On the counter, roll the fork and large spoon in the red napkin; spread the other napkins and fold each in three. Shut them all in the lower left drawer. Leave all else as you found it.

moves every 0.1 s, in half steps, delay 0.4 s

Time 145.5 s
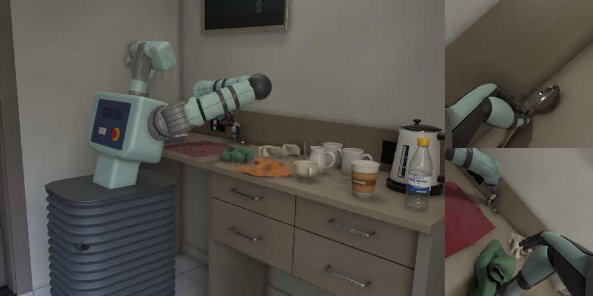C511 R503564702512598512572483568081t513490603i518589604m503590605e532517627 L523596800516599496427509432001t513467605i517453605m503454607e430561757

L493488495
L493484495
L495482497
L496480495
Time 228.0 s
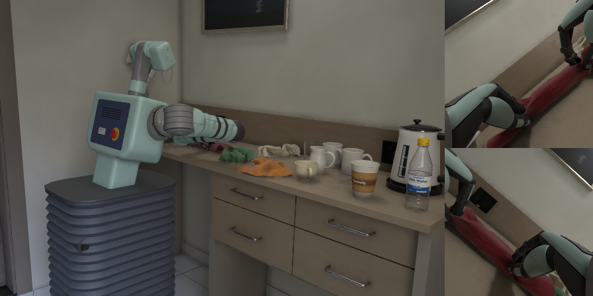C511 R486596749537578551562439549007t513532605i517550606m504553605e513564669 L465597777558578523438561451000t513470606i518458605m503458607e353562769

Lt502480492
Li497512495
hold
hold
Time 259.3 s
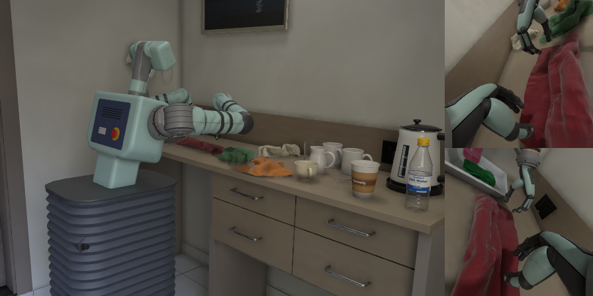C511 R496586754494600496495504600031t512517604i518561605m504561605e521556663 L471587792492600496401493511030t513482604i518440605m503439605e384555775

R501510492504468499500 L496506498502534496500
R499508490504466499500 L497506500502534496500
R501510489504468499500 L497506500500534497500
R499508490504470499500 L497506497500530497500
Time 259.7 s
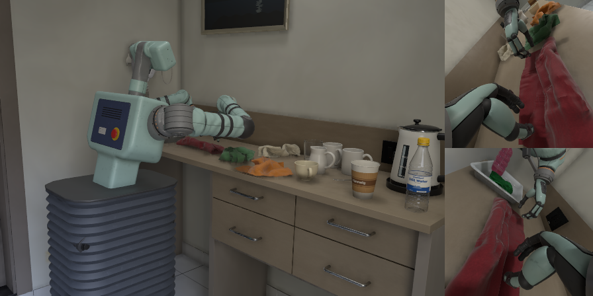C511 R497588752497600498470501595031t512517604i518561605m504561605e522560661 L471589793495600498407496537030t513482604i518440605m503439605e388558775

R501506492504474499500 L497504497502526496500
R499504493503482500500 L497500500503520497500
R500502494502488499500 L499498498502512499500
L499498496500506500500
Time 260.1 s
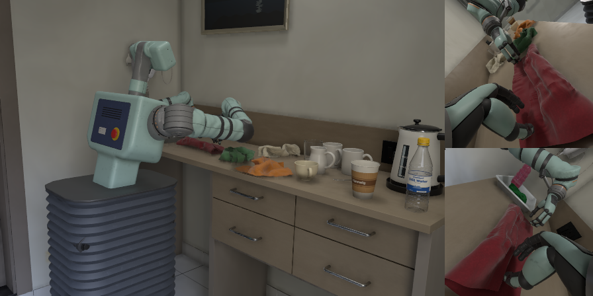C511 R497590751498600500450499586031t512517604i518561605m504561605e521563661 L470591794498600499418498557030t513482604i518440605m503439605e391559774

R499496496500498500500
hold
hold
R500498497
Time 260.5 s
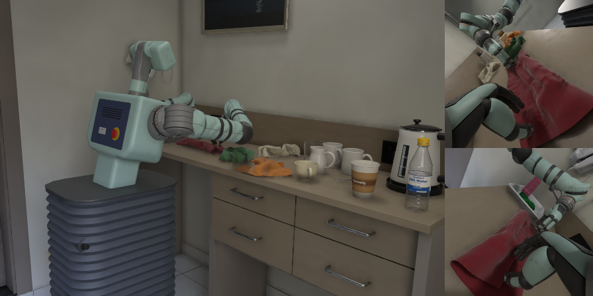C511 R497592750498600502437497577031t512517604i518561605m504561605e520564662 L470592794500600500428500570030t513482604i518440605m503439605e395560773

R500500497 L499498498
R500502497 L499502498
R499506498 L500506497
R497510497 L500510497
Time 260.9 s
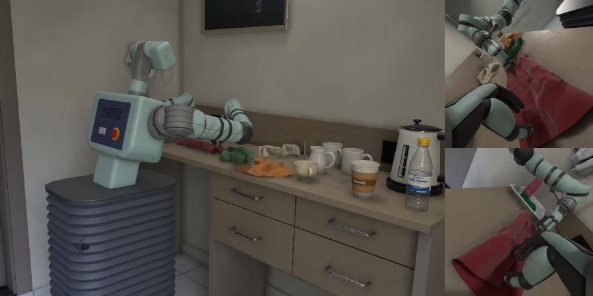C511 R497592750498600502436497577031t512517604i518561605m504561605e520564662 L470592794500600500429500570030t513482604i518440605m503439605e395560773

R499512496 L499512498
R500512497 L499512498
R500512497 L499510498
R499512496 L499512498
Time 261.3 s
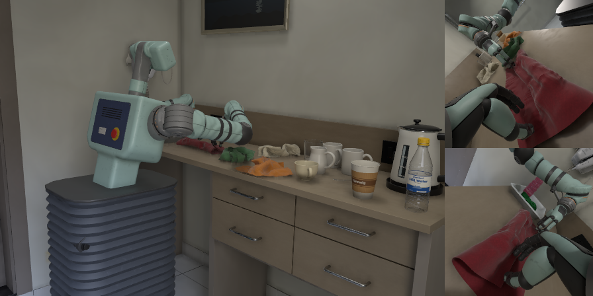C511 R497594750498600502436497577031t512517604i518561605m504561605e520566661 L470594794500600500429500570030t513482604i518440605m503439605e395561773

R497510497 L500510497
R499508498 L500506497
R500506497 L499504498
Lt500499500i500499500
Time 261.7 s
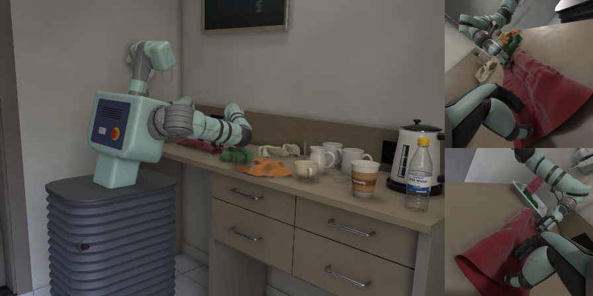C511 R497598750498600502436497577031t512517604i518561605m504561605e519568661 L470598795500600500429500570030t513482604i518440605m503439605e395563773

Ri499502501m500500501
Ri499503501
hold
Rt501500501
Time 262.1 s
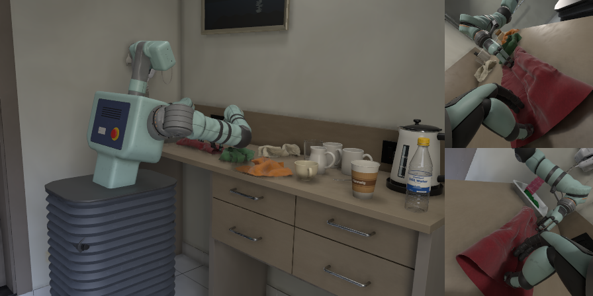C511 R497598750498600502436497577030t512518604i518560605m504561605e519568661 L470599795500600500429500570030t512482604i518440605m503439605e396563773

Ri500504501 Lt501499500
Rt501502501i501499501m500497500 Lt501497500i500501500m500503500
Rt500505500i501496500m500495500 Lt500495500i500504500m500505500
Rt500506500i501495500m500494500 Lm500505500
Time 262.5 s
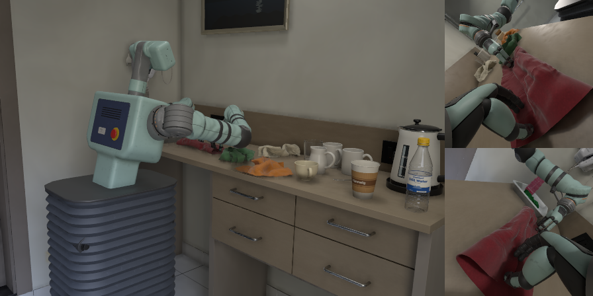C511 R497598750498600502436497577030t512518604i517560605m504561605e519568661 L470599795500600500429500570030t512482604i518440605m503439605e396563773

Rt500507500i500494500m500494500 Lt500495500i500504500m500505500
Ri500494500m500494500 Lt500495500i500504500m500505500
Rt501506500i500494500m500494500 Li500504500m500505500
Rt501507500i500494500m500494500 Lt500495500i500504500m500506500
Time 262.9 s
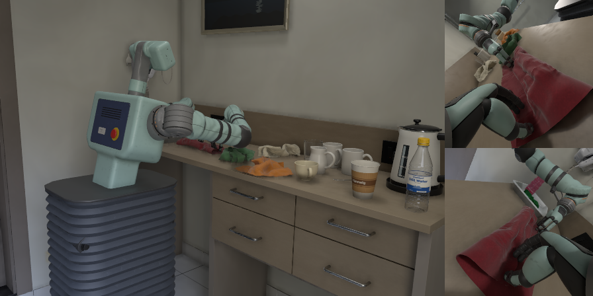C511 R497598750498600502436497577026t512519605i518558606m504558606e519568661 L470599795500600500429500570026t513481604i518442605m503442605e396563773

Rt501507499i500493499m500494499 Lt500495500i500504500m500506500
Rt501508499i500493499m500494499 Lt500495500i500504500m500506500
Rt500502499i500493499m500494499 Lt500495500i500504500m500506499
Rm500495500 Lt501495500i500505500m500506499
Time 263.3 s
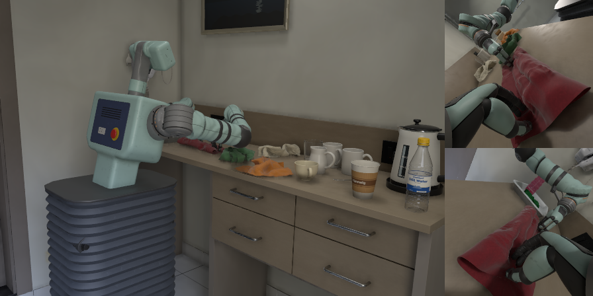C511 R497598750498600502436498577015t512524605i518552606m504551606e519568661 L470599795500600501429499570017t512477605i518446605m503448606e396563773

Ri499494500m500495500 L499504498t501494500i500505500m500506500
Ri499495499m500495500 Lt501494500i500506500m500505500
Ri500495499m500494500 Lt500494500i500506500m500506500
Ri500495499 Lt500498499i500507499
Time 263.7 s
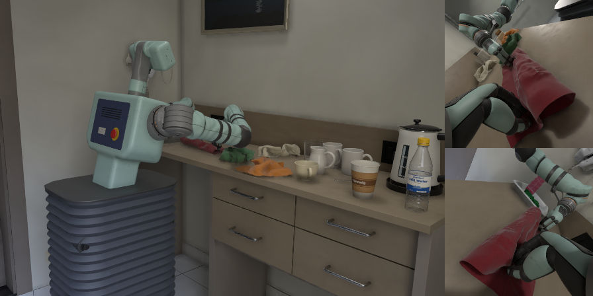C511 R497598750498600502436497577005t512528605i518545606m504545605e519568661 L470599795500600501429499570008t512472605i518450605m503454606e396563773

R503506497t502511497i499494498m500496498 Li500508498m500505499
Rt503522492i498488494m501494495 Lt501490497i499506498m500504498
Rt504530487i497483491m501491494 Lt502479493i498511495m501507496
Lt504470488i498517492m501509494
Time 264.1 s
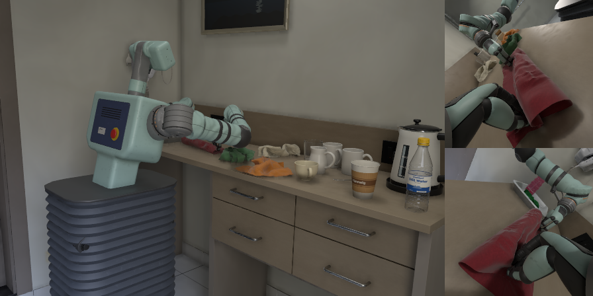C511 R496598750498600502436497577002t512526605i518542605m503541606e519568661 L470598795500600500429500570002t512470606i518454606m503458607e396563773

Lt504468485i498519490m502511493
hold
hold
hold
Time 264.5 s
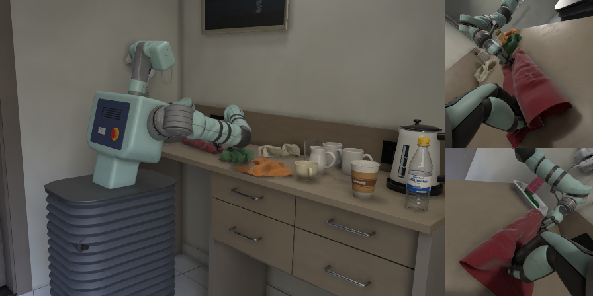C511 R497598750498600502436497577000t512529604i518541605m504540605e519568661 L470598794500600500429500570000t512469605i517457606m504458606e396563773

hold
Li498518491m503511494
hold
hold
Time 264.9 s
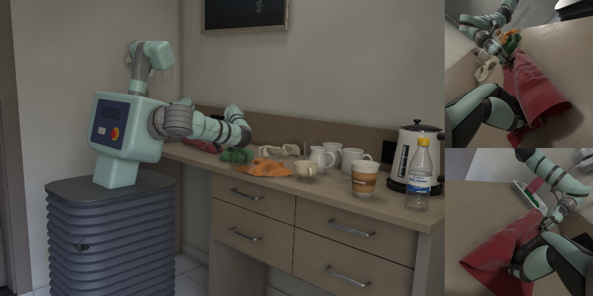C511 R497598750498600502436497577000t512529604i518541605m504540605e519568661 L470598794500600500429500570000t512469605i518457606m501459606e396563773

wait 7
R500498497 L496498498
R500492497 L495492497
R497486497 L496484495
R495478494 L495478494
R495474491 L492474491
R496476493 L492474491
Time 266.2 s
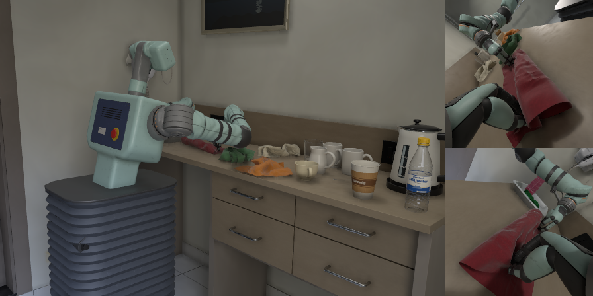C511 R497598750498600502436497577000t512530604i518540605m504540605e519568661 L470598794500600500429500570000t512469605i518457606m503458606e395563773

R498476494 L495476491
R498476494 L496478493
R498480494 L495480494
R498484494 L496484495
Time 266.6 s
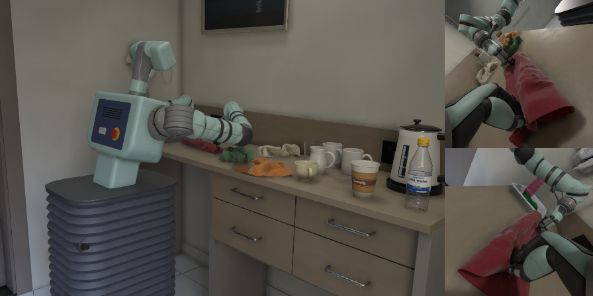C511 R496594749498600502436497577000t511531604i518540605m504540605e520566661 L468594794500600500428500570000t512469605i518457606m503458606e393561773

L499490496
L499494496
hold
hold
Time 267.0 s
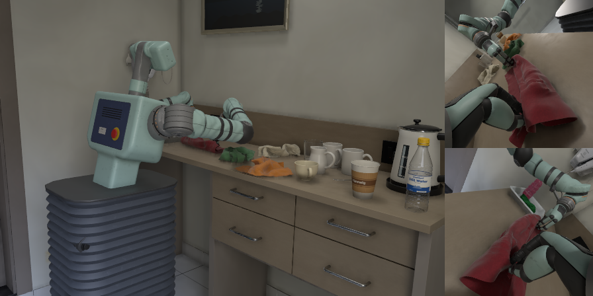C511 R495589749498600502436497577000t511531604i518540605m504540605e521563661 L468590793500600500428500570000t512469605i518457606m503458606e392559774

hold
hold
R499498498
R500498500
R502498499
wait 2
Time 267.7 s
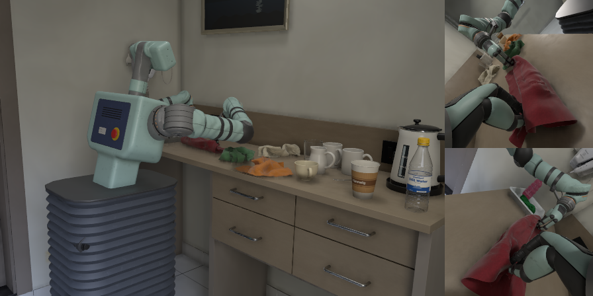C511 R495589749498600502436497577000t511531604i518540605m504540605e521563661 L467589793500600500429500570000t512469605i518457606m503458606e392559774

R499494496 L500502497
R496490495 L500506500
R495486494 L501510502
R493482492 L503512503
R493482492 L501512504
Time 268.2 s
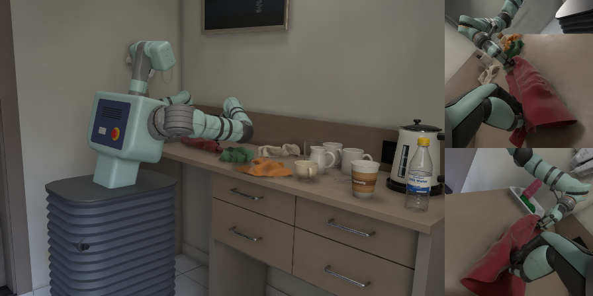C511 R495590749498600502436497577000t511531604i518540605m504540605e521563661 L467589793500600500429500570000t512469605i518457606m503458606e392559774

R493482492 L501512504
R495482494 L503514503
R495484494 L503512503
R496486493 L500510503
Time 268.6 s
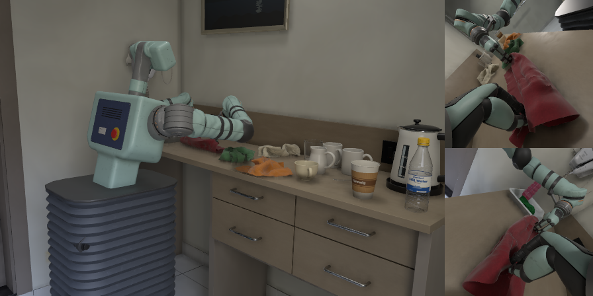C511 R494587748498600502436497577000t511531604i518540605m504540605e521562661 L468593794500600500429500570000t512469605i518457606m503458606e393560774

R496488493 L498506501
L500502500
Ri497483491
R500496497
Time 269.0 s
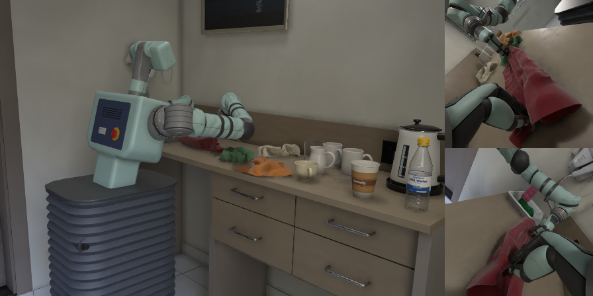C511 R493584748498600502436497577000t512531604i518540605m504540605e522560661 L469596795500600500429500570000t512469605i518457606m503458606e394562773

hold
hold
Lt504470486
Lt503480491i499510495m501504496
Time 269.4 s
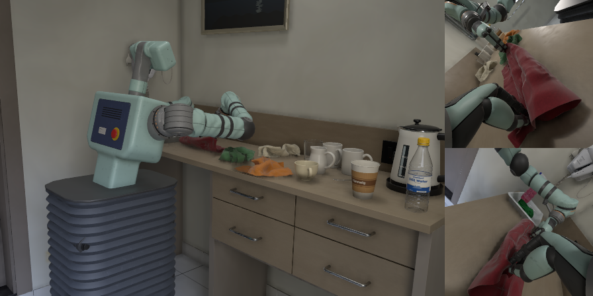C511 R493583747498600502436497577000t512531604i518540605m504540605e522560661 L469597796500600500429500570000t512469605i518457606m503458606e395562773

Lt501500498i500490501m501489499
Lt501515499i500483500m500477501
Lt500519500i499482500m501481500
Li499484498m501486499
Lt500508500i500492499
Li500497500m500498499
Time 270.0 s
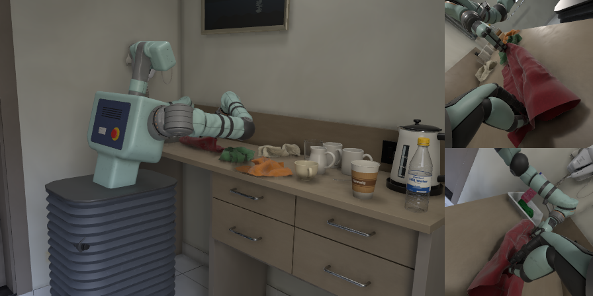C511 R493583747498600502436497577000t511531604i518540605m504540605e522560661 L469597796500600500429500570007t513469604i518450606m503449606e395562773

hold
Li500501500
Li500501500
hold
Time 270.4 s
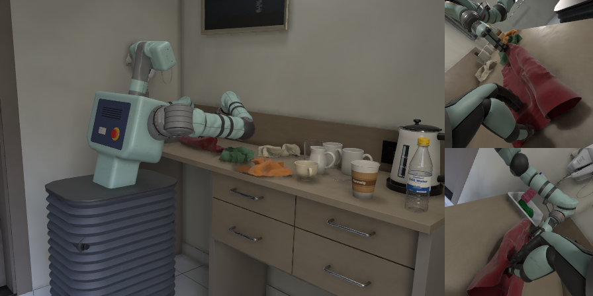C511 R493583747498600502436497577000t511531604i518540605m504540605e522560661 L469597796500600500429500570037t513485604i518435605m504436605e395562773

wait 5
L499496496
hold
hold
R498490494 L500488497
R495480491 L502476499
R491470489 L503466500
R488466489 L503458500
R485466486 L504454499500498500500
R484466482500502500500 L505454496500494500500
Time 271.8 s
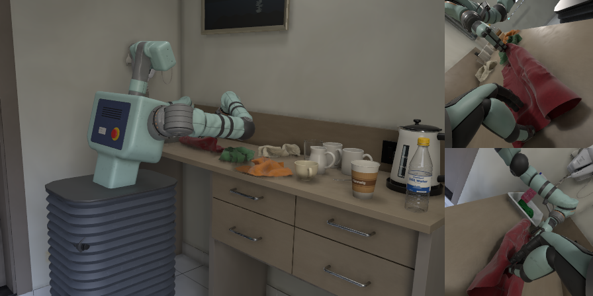C511 R493582747498600502436497577000t511531604i518540605m504540605e522559661 L469596796500600500429500570037t513485604i518436605m504436605e395562773

R479470479500506500500 L503456492500484500500
R473474475500508500500 L502456490500474500500
R472476474501510502500 L501456489500470500500
R474476473501510502500 L502458487502472499500
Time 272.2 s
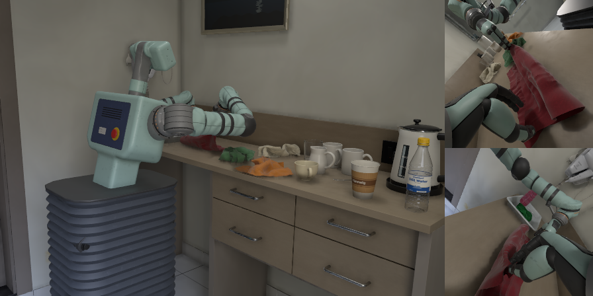C511 R490576745498600502436497577000t511531604i518540605m504540605e523556660 L470588797500600500428500570037t513485604i518436605m504436605e397557773

R479480479500508500500 L504464489502478499500
R484486485 L501474492500484500500
R491492489498502501500t504526488 L500486494499490498500
hold
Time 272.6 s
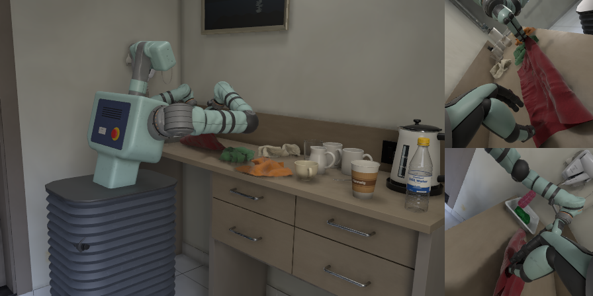C511 R485571740498600502441497581000t512531604i518540605m504540605e525552658 L470579795499600500417499556037t513485604i518436605m504436605e393554775

L500496497500500500500
hold
Rm501490495
Lt500503500i500497500m500497500
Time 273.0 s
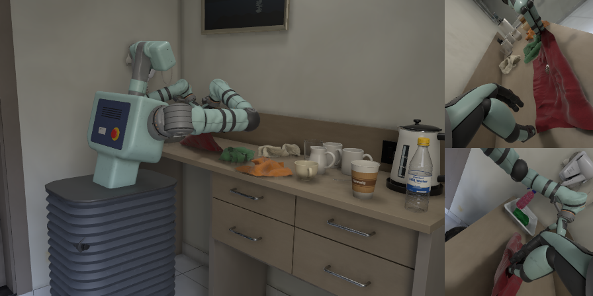C511 R481568737498600502445497583000t512531604i518540605m504540605e526550657 L471574794500600500410500545037t513485604i518436605m504436605e389552775

L500498494500498503500i500496500
Rm502490494 L501500492500494506500t500503500
Rt505526488i497482491 L504502486499486508500
L507504481499480514500
L509506477497476518500
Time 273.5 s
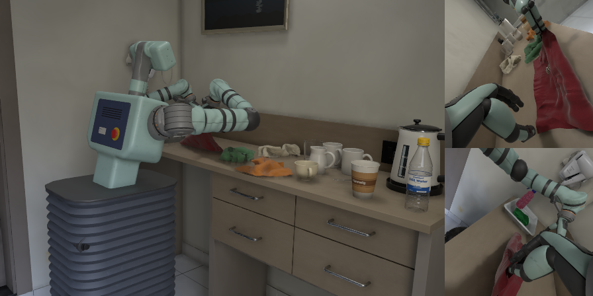C511 R481568737498600502445497583000t511532604i518540605m503540606e526550657 L471574794500600500411500545037t513486604i518436605m504435605e389552775

Rt505527487m502490494 L509506474497474518500
Ri497482490 L509508474499474520500
R500496497 L509508474499472520500
L509508474497472518500
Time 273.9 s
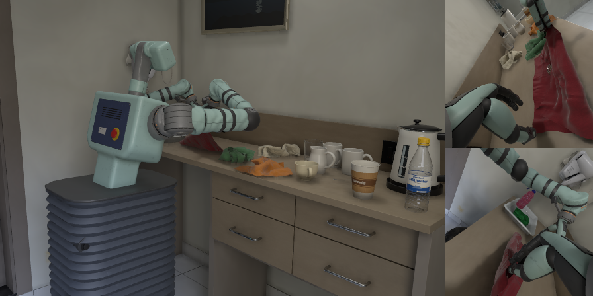C511 R481568737498600502445497583000t511531604i518540605m502539606e526550657 L472575792493600499407493536043t513488604i518433605m503433605e390550775

Rm501489494 L507508475497474518500
L507508475499474520500
L510508475497474521500
L510506475496472520500
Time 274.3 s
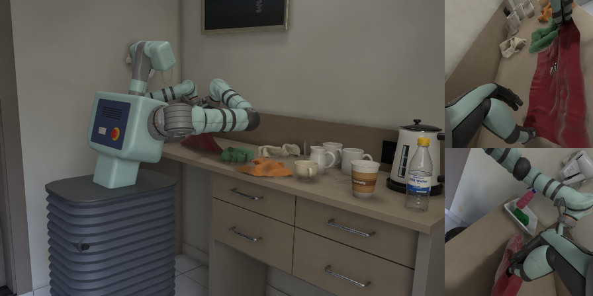C511 R481568737498600502445497583000t511532604i518540605m503540606e526550657 L474578786477597493403478514043t513488604i518433605m503433605e394547775

L509508474497472518500
L507508475499474520500
L507508475499474520500
L507508475497472518500
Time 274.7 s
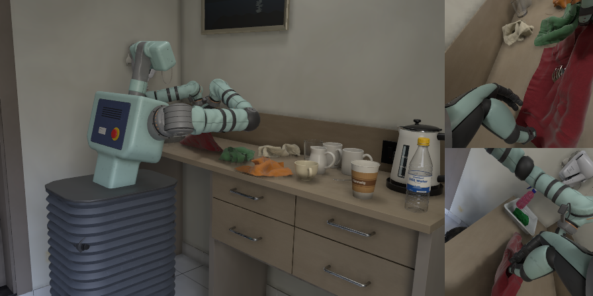C511 R481568737498600502445497583000t511532604i518540605m504540606e526550657 L475581781464592485407463495043t513488604i518433605m503433605e399544774

L505510475497474518500
L496514471499482514500
L490518467501490507500
L484520466
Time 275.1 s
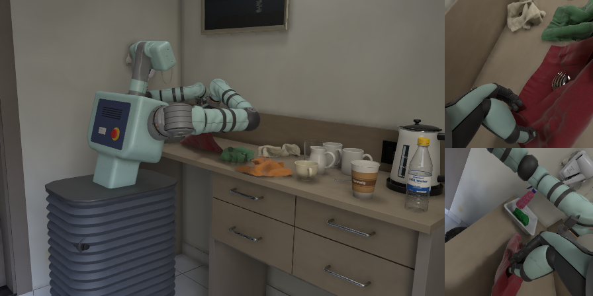C511 R481568737498600502445497583000t511532604i518540605m504540606e526550657 L477583775455586474417449477043t513488604i518433605m503433605e405541772

L482518470
L486512478
L493506485
L496502493
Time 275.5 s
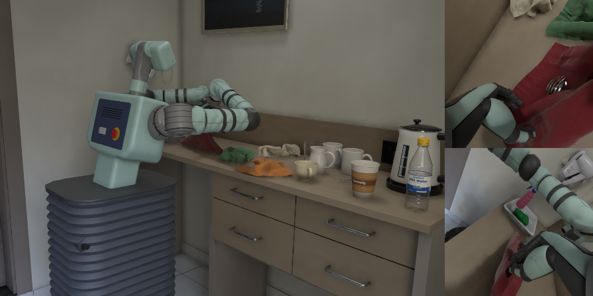C511 R481568737498600502445497583000t511532604i518540605m504540606e526550657 L476587769451581468425442467043t513488604i518433605m503433605e405541772

hold
hold
hold
L500490500
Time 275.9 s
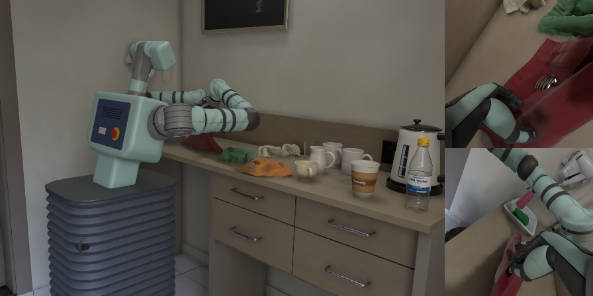C511 R481568737498600502445497583000t511532604i518540605m504540606e526550657 L474590765451581468425442467043t513488604i518433605m503433605e403542773

R497498497 L500482503
R496498495 L501472507
R496498493 L499462511
R496500493 L498458513
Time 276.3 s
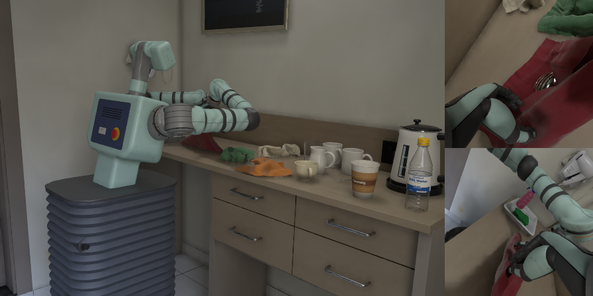C511 R481568737498600502445497583000t511532604i518540605m504540606e526550657 L474590765451581468425442468043t513488604i518433605m503433605e403542773

R492502491 L498458513
R486506483502504499500 L496466514502502493500
R479510476502510499500 L492474512505506485500
R472514471500512500500 L486480512509508479500
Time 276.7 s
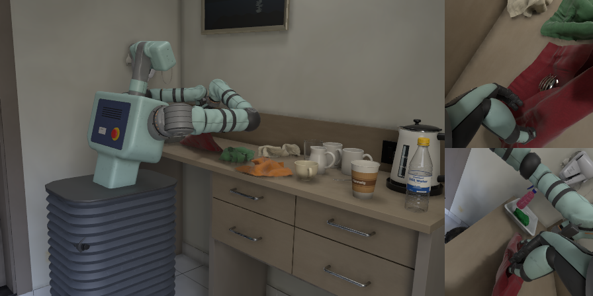C511 R481568737498600502445497583000t511532604i518540605m504540606e527550656 L474583768451581468425442468043t513488604i518433605m503433605e403538772

R471516470498510501500 L486482512509508479500
R471518470498512501500 L486486512509506479500
R473520468500512500500 L488488510509506479500
R475526471500508500500 L488488508505508485500
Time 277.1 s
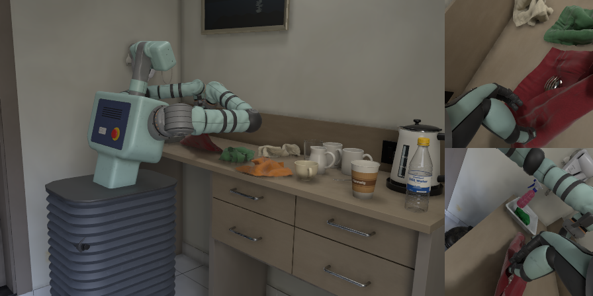C511 R477571733499600503449497586000t511532604i518540605m504539606e528551655 L473578771457586472420449468043t513488604i518433605m503433605e400537773

R478528474500506500500 L490492504502508490500
R479530476500506500500 L491496502501508492500
R479532476500506500500 L493496501502506493500
R480532477498506501500 L492496499502506493500
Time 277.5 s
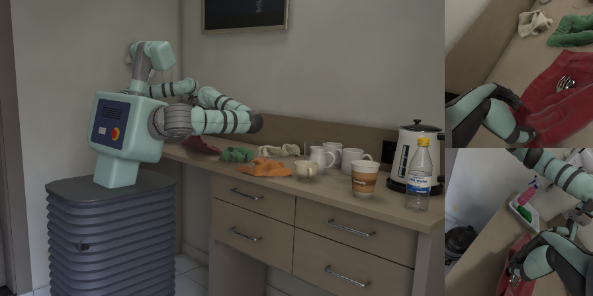C511 R470577726499600503457497590000t512532604i518540605m504539606e529553652 L470575775471593480411466471043t513488604i518433605m503433605e389539775

R482528479500504500500 L492496499502506493500
R486520483500504500500 L493496498502504496500
R491510489 L496498498502504499500
hold
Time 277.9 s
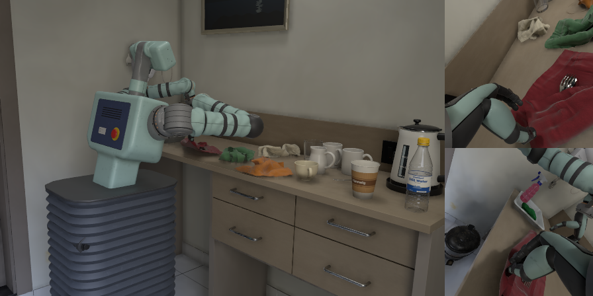C511 R466583722499600503461497592000t512532604i518540605m504539606e529556651 L469575775475595482408471475043t513488604i518433605m503433605e386540775

hold
R500498497
L499496496
hold
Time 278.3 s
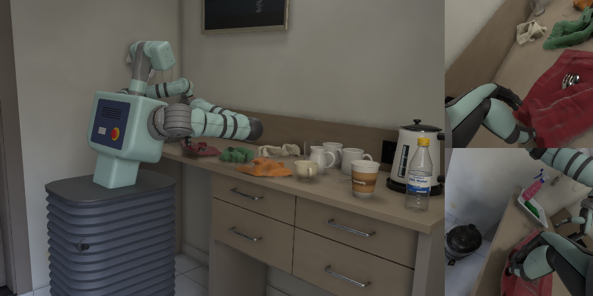C511 R464588719499600502463497593000t512532604i518540605m504539606e529559650 L468576776477596484406474478043t513488604i518433605m503433605e383541775

Lt500496500i500503500m500502500
L500498497499504498500t500494500i500505500m500505500
L502498496500508497500i500505500
L503500495502514496500t500496500i500505500m500505500
L506504495500522494500i500502500m500501500
L508506493500528494500t501489498i500507498m500503499
